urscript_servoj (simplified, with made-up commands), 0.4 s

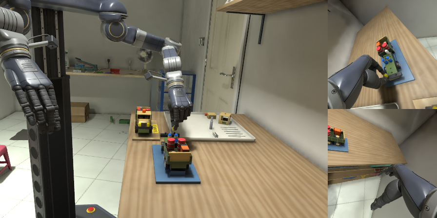R joints 80 40 -65 128 41 -98 16, 400 -287 203, 0 0 -100, 100 0 0, 96, tips 15 -12 123, 21 106 124, 4 106 125, -13 107 122, -28 104 102. L joints 61 75 -107 106 59 -42 19, 469 163 96, 0 0 -100, -81 59 0, 0, tips 15 -37 124, 16 -59 125, 7 -45 63, -10 -43 55, -22 -42 51. Torso joints 630. Base. Camera 928 -538 387, -57 78 -27, 80 60 6
right: servoj([1.3905, 0.7046, -1.1415, 2.2400, 0.7079, -1.7121, 0.2870])
right: rq_move(0)
right: set_thumb([0.015, -0.012, 0.123])
right: set_index([0.021, 0.106, 0.124])
right: set_middle([0.004, 0.106, 0.125])
right: set_ring([-0.013, 0.107, 0.122])
right: set_little([-0.028, 0.104, 0.102])
left: servoj([1.0673, 1.3138, -1.8735, 1.8424, 1.0340, -0.7370, 0.3262])
left: rq_move(255)
left: set_thumb([0.015, -0.037, 0.124])
left: set_index([0.016, -0.059, 0.125])
left: set_middle([0.007, -0.045, 0.063])
left: set_ring([-0.010, -0.043, 0.055])
left: set_little([-0.022, -0.042, 0.051])
set_torso([0.630])
set_base([0.000, 0.000, 0.0000])

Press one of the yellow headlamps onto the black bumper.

left: servoj([1.0728, 1.3142, -1.8750, 1.8409, 1.0390, -0.7340, 0.3181])
left: set_thumb([0.016, -0.050, 0.120])
left: set_index([0.018, -0.046, 0.121])
left: set_ring([-0.010, -0.044, 0.055])
left: set_little([-0.021, -0.041, 0.051])
set_base([0.000, 0.000, -0.0001])
